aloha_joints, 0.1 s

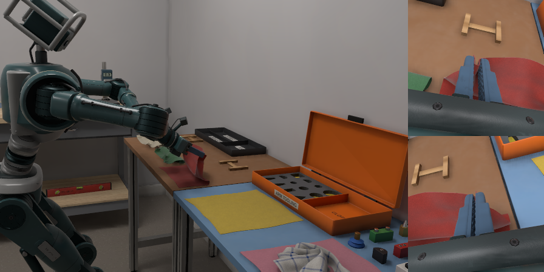R joints 82 38 -105 112 12 -71 -81, 569 -130 112, 88 0 -48, -1 -100 -1, 2. L joints 85 20 -108 103 16 -78 -76, 573 33 115, 88 -1 -47, -1 -100 0, 8. Torso joints 364. Base. Camera -1 -1504 526, 38 90 -23, 92 -38 3
[1.485, 0.348, -1.883, 1.800, 0.283, -1.353, -1.330, 0.07, 1.439, 0.664, -1.840, 1.958, 0.210, -1.239, -1.414, 0.02, 0.364, 0.000, 0.000, 0.000]

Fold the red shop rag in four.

[1.425, 0.338, -1.941, 1.837, 0.106, -1.430, -1.232, 0.04, 1.358, 0.668, -1.881, 1.993, -0.004, -1.301, -1.315, 0.00, 0.364, 0.000, 0.000, 0.000]
